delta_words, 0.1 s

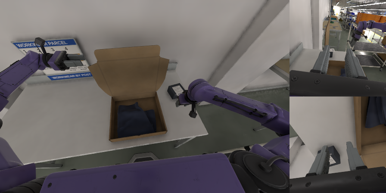R 224 508 306, -2 97 26, -100 0 -10, 40. L -325 292 435, 100 4 8, 8 5 -100, 36. Base. Head -6 54. Camera 741, 0 81 58, 100 0 0

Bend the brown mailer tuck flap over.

R right 0 L right 3 up 1 away 30 tipnear 3 ccw 4 tipright 3 B500500500 E499500
